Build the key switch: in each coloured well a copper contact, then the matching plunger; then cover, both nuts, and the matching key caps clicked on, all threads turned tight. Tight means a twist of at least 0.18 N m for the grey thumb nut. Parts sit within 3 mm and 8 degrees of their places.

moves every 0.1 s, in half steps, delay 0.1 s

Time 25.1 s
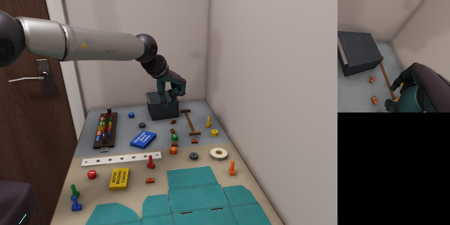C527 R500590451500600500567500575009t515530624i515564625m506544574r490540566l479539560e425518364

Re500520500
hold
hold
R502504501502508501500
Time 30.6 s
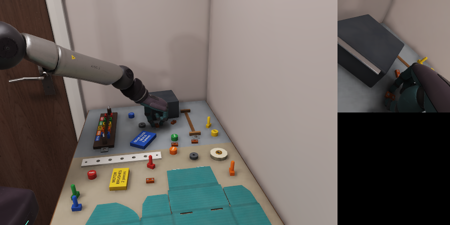C527 R488615463499600506595499533007t515531624i515562625m506544574r490540566l479539560e412525386

R499500497t500505500
Rt500502499i500499499
Rt500503499i500498499m500500499r500500499l500500499
Rm500500498r500500498l500500498
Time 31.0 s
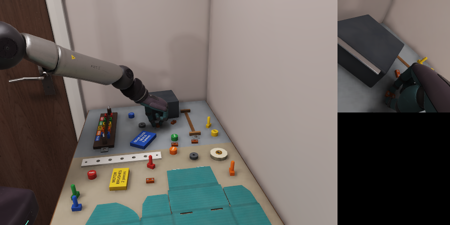C527 R488615463499600506595499533002t515535625i516559626m506544574r490540566l479539560e412525386

Rt500504499i500496499m500500497r500500497
R499506497l500501498
R499508497
hold
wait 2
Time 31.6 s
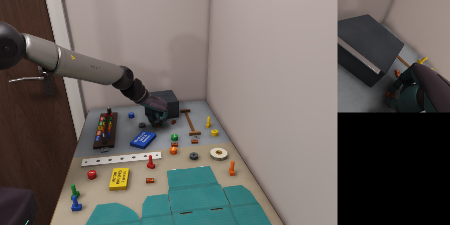C527 R488616463499600507595499533001t515535625i516558625m506544571r490540563l478540557e412525386

R499500497t500506499i501495499m500500499
R499492497t500508498i501493498m500500497r500501498l501500498
R499484497r500500497
R496474498500498500500t500508498i501493498m500500497r500500497l500501498
R488454503500482500500m500500497r500501497l500501498
R479440506500468500500m500500497
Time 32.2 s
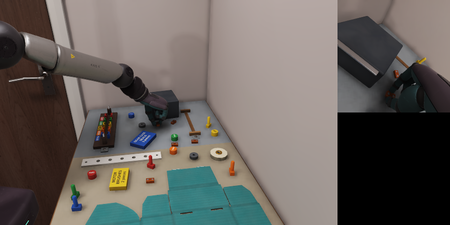C527 R487613463499600506594499533001t515536625i516558626m506544568r491541560l479541554e412524386

R475442506501464498500
R473456505501468498500
R472472507500474500500t501508498m500500499r499501499l500500499
R472480507500478500500
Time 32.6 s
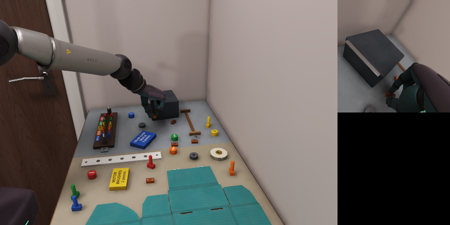C527 R484605464498600506587499550001t515536625i516558626m506544565r490542558l479541553e413521379

R474482507500480500500
R473482505500480500500
R473482505500480500500
R473482505500480500500
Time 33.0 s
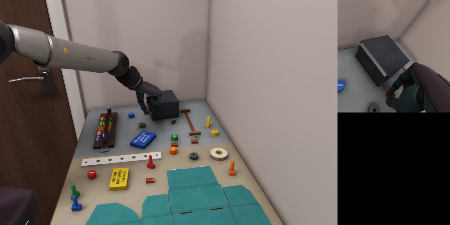C527 R480603465497600505581499559000t515536625i516558626m506544565r490542558l478541552e413520375

R472486507500480500500
R472488507500480500500
R470490508502480501500
R470490508500480500500
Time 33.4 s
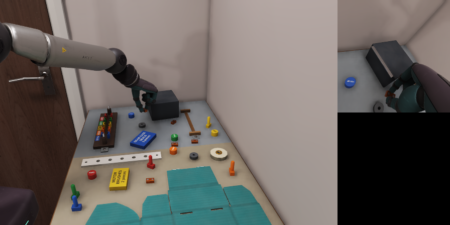C527 R476601466497600505573499568000t515536625i516558626m506544565r490542558l478541552e414519373

R468492507500480500500
R468492507500480500500
R468492507500480500500
R465492508500478500500
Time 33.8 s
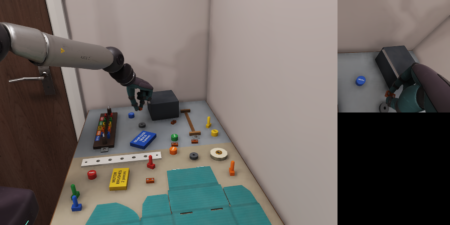C527 R471599468496600504565499576000t515536625i516558626m506544565r490542558l478541552e414519370

R441492516499462502500
R415494523499442502500
R395502529500428500500
R387510532502424501500
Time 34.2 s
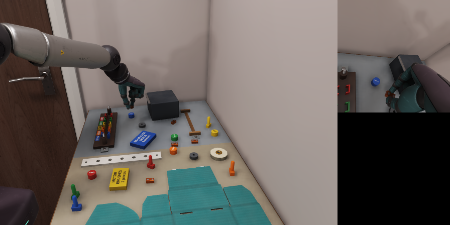C527 R463599470495600503550500587000t515536625i516558626m506544565r490542558l478541552e417519368

R392522530502426501500
R405530525502432501500
R430536517500444500500
R455536511500458500500
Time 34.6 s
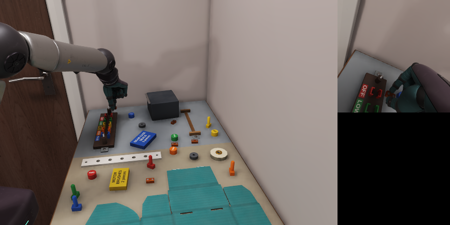C527 R444603475494600501506500600000t515536625i516558626m506544565r490542558l478541552e424523366

R475526506500474500500
hold
hold
R496500498t502508497
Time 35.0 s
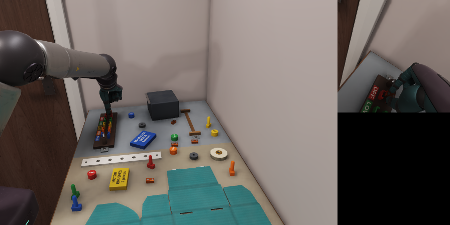C527 R440607477495600500491500600000t515536625i516558626m506544565r490542558l478541552e430527368

hold
hold
hold
R497502496
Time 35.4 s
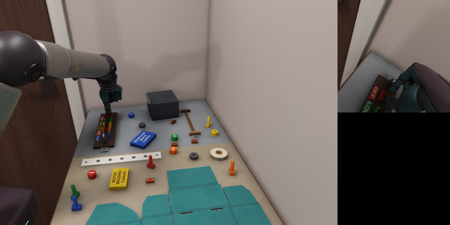C527 R440607477494600500491500600000t515536624i516559626m506544565r490542558l478541552e430527368

R495504496501500498500
R495506496
R497506496
R498506499
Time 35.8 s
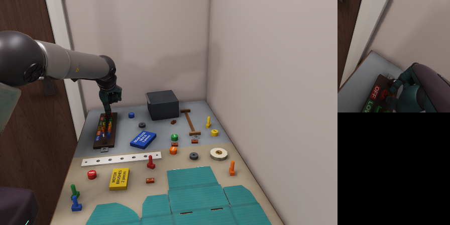C527 R440608476495600500491500600000t515536624i516559626m506544565r490542558l478541552e430527367

R498506499
hold
hold
R499502497
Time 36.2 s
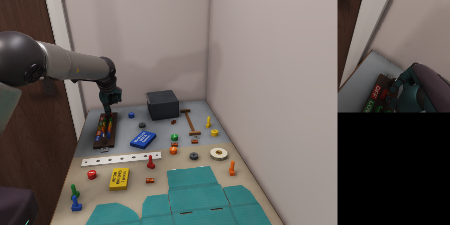C527 R440609476495600500491500600000t516536624i516558626m506544565r490542558l478541552e431527368

hold
hold
Rt500507498i501492497
R498498499
